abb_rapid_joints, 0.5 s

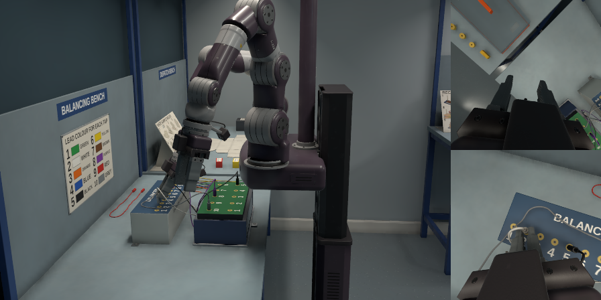R joints -28 18 52 100 -2 -23 1, 423 11 154, 47 27 -84, 50 -87 0, 11. L joints 58 -7 22 123 13 29 -34, 246 445 339, 21 14 -97, 58 -82 1, 50. Torso joints 857. Base. Camera 9 1536 696, 12 -96 -24, -99 -12 -2
T_ROB_R: MoveAbsJ [-28.4,18.3,51.9,99.7,-1.9,-22.9,0.6], vmax, fine, tool0;
T_ROB_R: g_MoveTo 10.8;
T_ROB_L: MoveAbsJ [58.3,-6.8,21.6,122.9,12.9,29.4,-33.5], vmax, fine, tool0;
T_ROB_L: g_MoveTo 50.2;
Set_torso [856.9];
Set_base [0.0,0.0,0.0];

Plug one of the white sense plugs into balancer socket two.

T_ROB_R: MoveAbsJ [-28.4,17.4,51.5,100.3,-2.1,-22.3,0.7], vmax, fine, tool0;
T_ROB_R: g_MoveTo 0.1;
Set_base [0.0,0.1,0.0];
